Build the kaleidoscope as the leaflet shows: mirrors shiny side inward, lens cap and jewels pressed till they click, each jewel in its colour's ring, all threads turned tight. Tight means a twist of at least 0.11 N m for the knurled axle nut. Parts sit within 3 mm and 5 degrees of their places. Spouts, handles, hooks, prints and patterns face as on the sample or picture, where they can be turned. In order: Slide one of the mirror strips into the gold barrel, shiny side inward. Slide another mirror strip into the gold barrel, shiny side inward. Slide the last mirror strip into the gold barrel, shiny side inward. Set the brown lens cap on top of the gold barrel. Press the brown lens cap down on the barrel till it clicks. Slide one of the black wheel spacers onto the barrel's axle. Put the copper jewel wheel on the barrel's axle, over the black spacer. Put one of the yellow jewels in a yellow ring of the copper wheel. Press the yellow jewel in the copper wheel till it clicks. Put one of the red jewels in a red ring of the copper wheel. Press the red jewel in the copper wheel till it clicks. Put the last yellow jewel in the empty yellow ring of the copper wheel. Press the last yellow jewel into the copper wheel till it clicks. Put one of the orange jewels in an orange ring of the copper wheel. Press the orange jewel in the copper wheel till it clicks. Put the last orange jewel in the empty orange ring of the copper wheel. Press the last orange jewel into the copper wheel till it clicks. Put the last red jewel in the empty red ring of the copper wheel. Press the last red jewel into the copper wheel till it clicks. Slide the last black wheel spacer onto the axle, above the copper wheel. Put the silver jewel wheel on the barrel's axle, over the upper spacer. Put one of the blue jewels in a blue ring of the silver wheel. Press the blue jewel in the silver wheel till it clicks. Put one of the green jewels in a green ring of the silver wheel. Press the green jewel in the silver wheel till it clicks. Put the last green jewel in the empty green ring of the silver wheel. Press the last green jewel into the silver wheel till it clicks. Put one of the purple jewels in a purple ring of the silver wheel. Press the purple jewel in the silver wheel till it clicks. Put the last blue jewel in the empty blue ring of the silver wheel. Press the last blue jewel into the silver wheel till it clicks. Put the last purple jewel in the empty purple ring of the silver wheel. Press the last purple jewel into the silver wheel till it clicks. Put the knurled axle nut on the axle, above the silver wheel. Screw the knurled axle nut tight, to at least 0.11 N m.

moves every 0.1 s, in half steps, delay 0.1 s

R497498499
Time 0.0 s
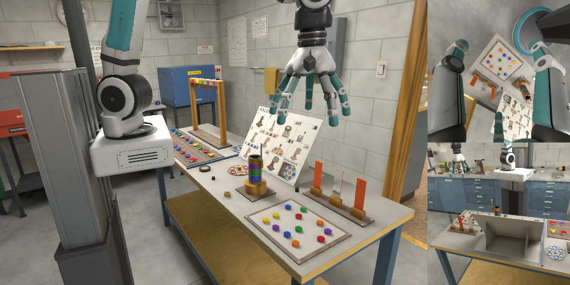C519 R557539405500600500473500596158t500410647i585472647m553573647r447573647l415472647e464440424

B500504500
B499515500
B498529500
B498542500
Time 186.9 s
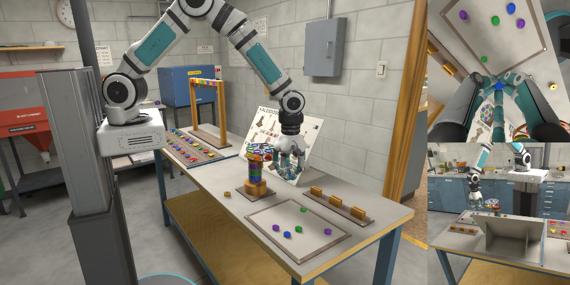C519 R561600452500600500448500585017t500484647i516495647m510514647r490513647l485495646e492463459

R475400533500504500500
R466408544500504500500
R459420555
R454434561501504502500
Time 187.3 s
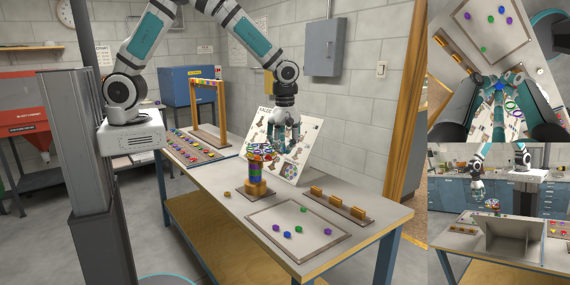C519 R556579459501600500450501587017t500484647i516495647m510514647r490513647l485495646e477451462

R457458556
R465482543
R478506524
R490518509502502499500
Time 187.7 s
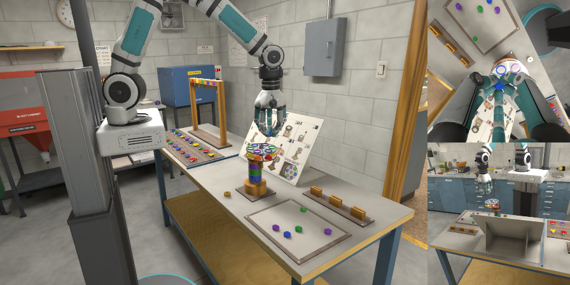C519 R547570471500600500452500588017t500484647i516495647m510514647r490513647l485495646e467445467

R496516501
hold
R499498498500500500500
hold
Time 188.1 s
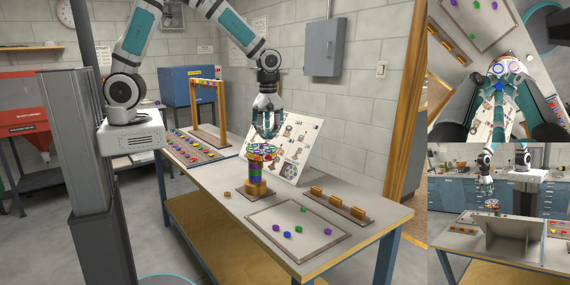C519 R547572472500600500453500588017t500484647i516495647m510514647r490513647l485495646e468446467

R499500496
R499510492
R498522486
R497536484500498500500
R498546486t500508496i491503495m494492495r507491494l508502496
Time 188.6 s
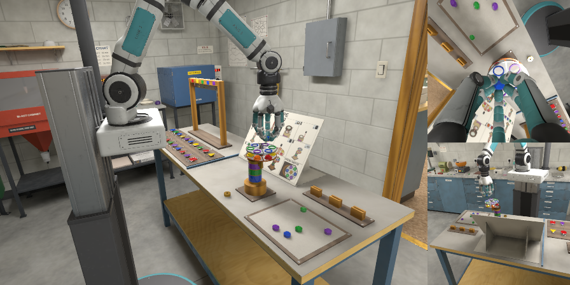C519 R547575471500600500453500588017t500484647i516495647m510514647r490513647l485495646e469446467

R499540492t500503499i497501499m498497499r502497499l503501499
R499526496t500499500i501500500m501500500r500501500l499500500
hold
Rt500499499m500500499r500501499
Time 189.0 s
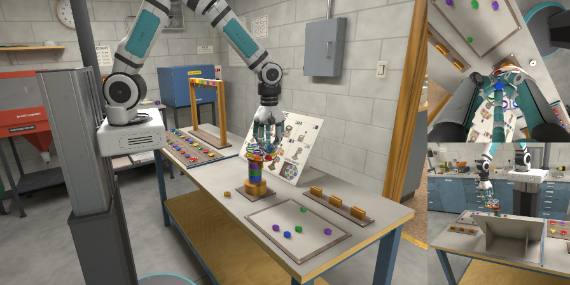C519 R547583469500600500452500588019t500483648i517494647m510515647r490514648l484495647e474449466

R497498499i501500499m500501499r499501499l499500499
Rt500497500i503499500m501503500r498502500l497499500
Rt500497500i504499500m502503500r498502500l496499500
R497496499i502499500r498502500l497499500
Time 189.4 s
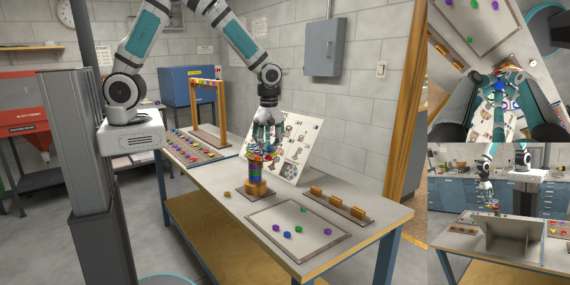C519 R547584469500600500452500588022t500481647i519494647m511516647r489515647l483494646e474449466

R497490499i500500499m501500500r499501500l499500500
R497484499t500504500i497501500m498497500r502497500l502501501
R497480499t500506500i494502500m497495500r504495500l506502501
R497482499i491503500l505501500
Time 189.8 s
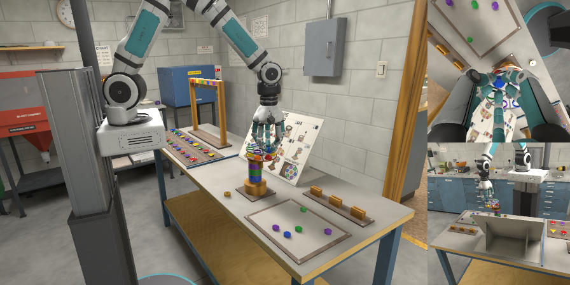C519 R547582469500600500452500588025t500480647i520494646m512517647r488516647l480494646e473449466

R499488498t500506499i495502499m496495499r504495499l506502499
Ri495502499m496495499l505501499
R499500498t500506497i494502496m495493496r505493496l508503496
R497504499t500499500i500500501m500499500r501500500l501500500
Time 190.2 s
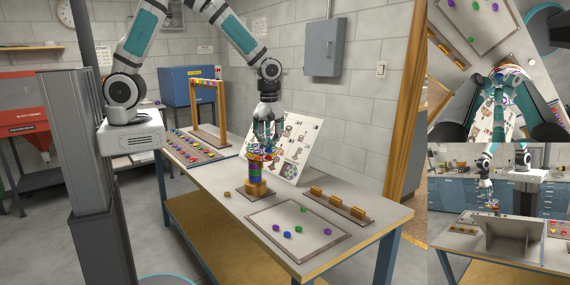C519 R547579469500600500452500588011t500487646i513496646m508512647r492511647l487496647e472448466

R497508499t500499500i500499500m500499500r501499500l501500500
R497510499t500502499i497501498m498497498r502497498l503501498
R497514499t500507496i490503494m493491494r506491494l510504494
R497516499t500513493i483506489m489486488r510485488l517506488
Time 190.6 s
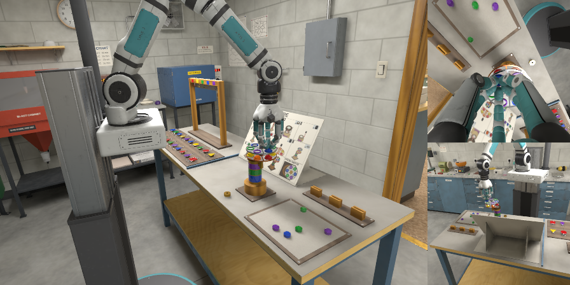C519 R547581469500600500452500588008t500487646i512496646m508510646r493509646l488496646e473448466

R499518498t500505498i493502497m495494496r505494496l507503496
R499524498t500502500i495502498m497496498r503496498l505502498
R499530496t500502499r503496498
R499534496
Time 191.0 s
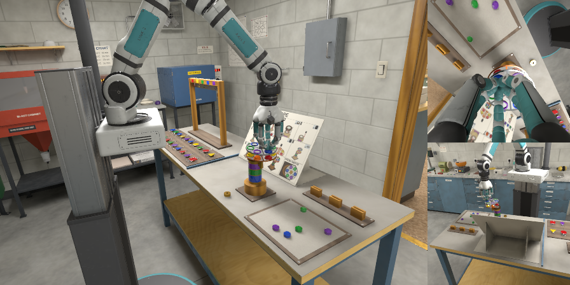C519 R547583469500600500452500588004t500490645i510496645m506508644r494508645l490496645e474449466

R499536496
hold
hold
R496520495
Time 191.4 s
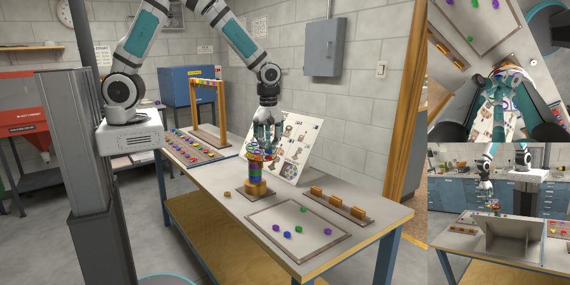C519 R547583470501600500452500588004t500489645i510496645m506508644r494508645l490496645e475449466

R496502495
R498474494
R500450494i495502497m497496497
R511450488t500499499i500500498m500500498r500500498l501500498
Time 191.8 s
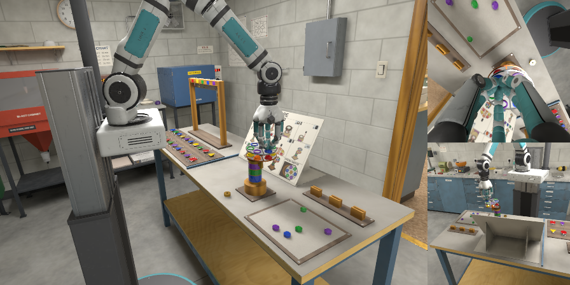C519 R547581469500600500452500588005t500489645i510496645m506508645r494508645l490497646e473448466

R522474476t500491500i508498500m505507500r495507500l492498500
R544508461t500486501i513496501m508512501r491512501l486496501
R559532450t500487502i513496502m508511502r492511502
R564550444l491497501
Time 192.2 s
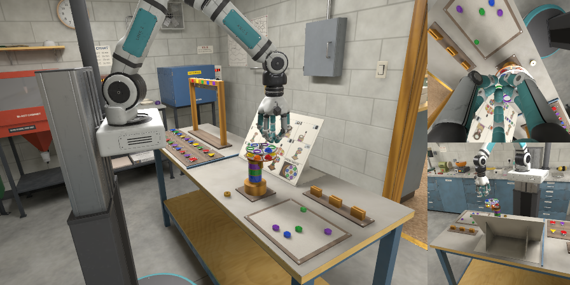C519 R552575464500600500452500588019t500482645i516495645m510514645r490513645l484495645e473449464

R560560445
R552572452
R544582461
R535592470
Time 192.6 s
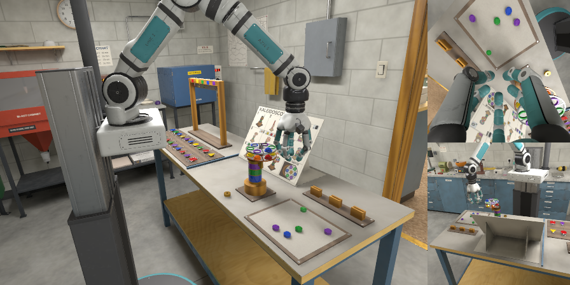C519 R566588453499600500452499588036t500474647i525492647m515521647r485521647l475492646e488460460

R526596475
R517594482
R513588488
R506566494
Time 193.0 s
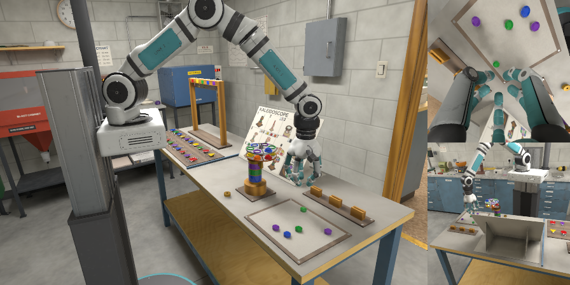C519 R572609448499600500452499588036t500474647i525492647m515521647r485521647l475492646e501474456

R499540498
R497516499
hold
hold
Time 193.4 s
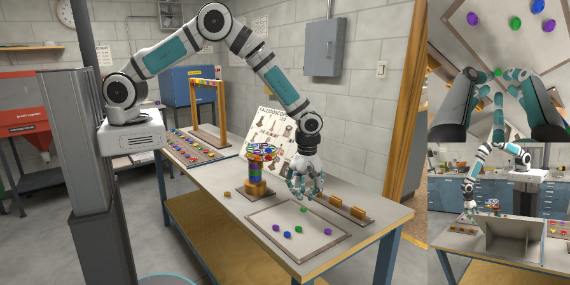C519 R573619447500600500452500588036t500474647i525492647m515521647r485521647l475492646e505481455

hold
hold
hold
R499498503
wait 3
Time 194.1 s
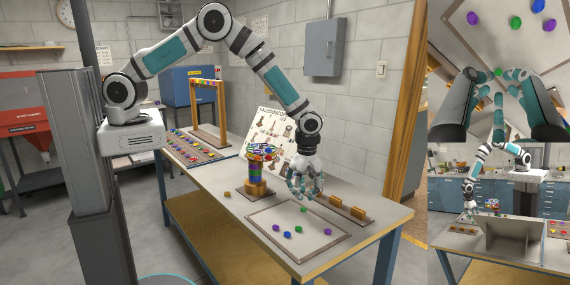C519 R573619447500600500452500588036t500474647i525492647m515521647r485521647l475492646e505481455

R500512500t500502499i498501499m499499499r501499499l501500499
R500530500t500505498i494502498m496495498r504495498l506502498
R501548502500502500500t500501500i499500500m499499500r501499500l501500500
R499558503t500501499i498500499m499499499r501498499l501500499
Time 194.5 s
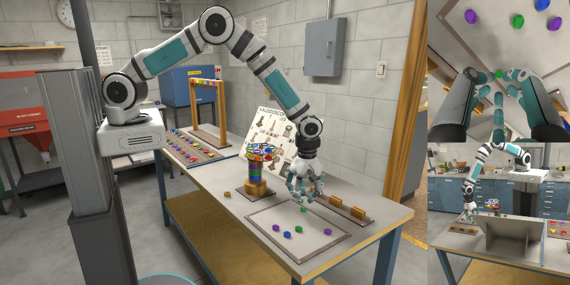C519 R574624447500600500452500588030t500477646i522493646m514519646r487518646l478493645e506483455

R498550501500502500500t500499501i502499501m501502501r499502501l499499501
R497532499t500501501i500500501m500500501r500500501
R497514499499498498500t500503501i497501501m499498501r502498501l502501501
Rt500505500m498497500r502496500l503501501
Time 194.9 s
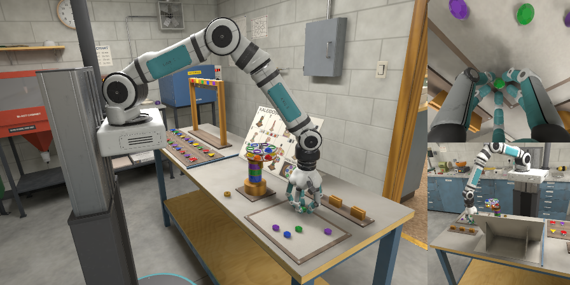C519 R574633447500600500453500588031t500477647i523492647m514519646r486519647l477492646e510491455

R498498501500498500500t500506500i495502500m497496500r503496500l504502501
Rt500506500i495502500m497496500r503496500l504502500
Rt500505500i495502500m497496500r503496500l505502500
Ri495502500m498498500r503496500l506502500
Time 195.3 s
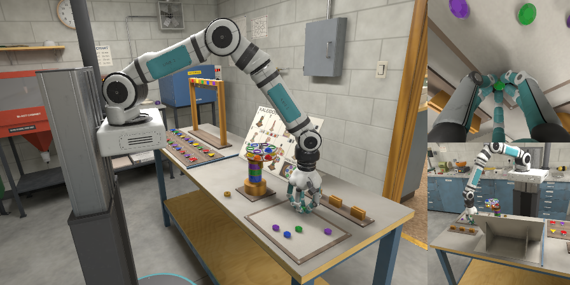C519 R574633447500600500452500588020t500483647i518494647m511516647r489515647l481494647e510491455

Rt500500499i499500499m500500499r500500499
Rm500500499l506502499
R498498501t500506498i493502497m496494497r504494497l505501497
R497486499t500509497i488504495m493490495r507490495l508503495
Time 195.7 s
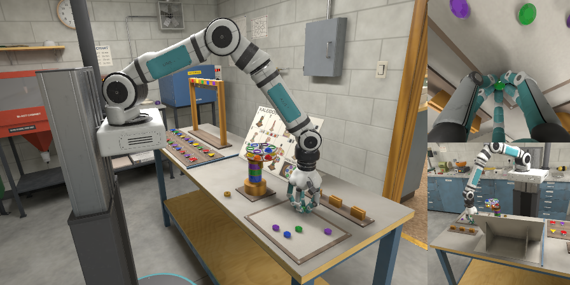C519 R574633447500600500452500588021t500483647i518494647m511516647r489515647l485495648e510491455

R497472499t500511495i484505492m491487493r509487493l513504492
R494452502500498500500
R490436507500494500500
R487416511500492500500l512504493
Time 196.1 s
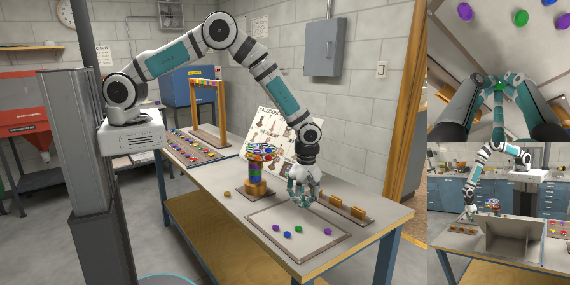C519 R573626448500600500451500587017t500485647i516495647m510515647r490513647l486495647e508487455

R483404512500490500500
R481400512500488500500
R478400516500486500500
R473402521501486502500
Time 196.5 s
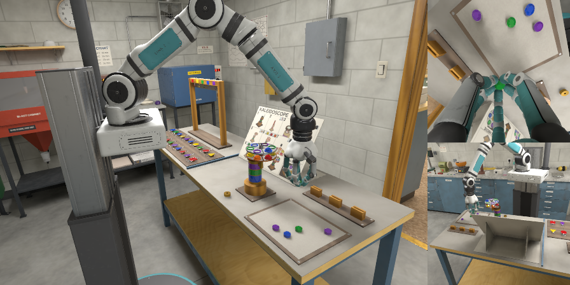C519 R570606450501600500444501583017t500485647i516495647m510515647r490513647l486495647e499472457

R468406525501486502500r510489492l511504493
R459412530501486502500
R451418537501486502500
R441428544500486500500
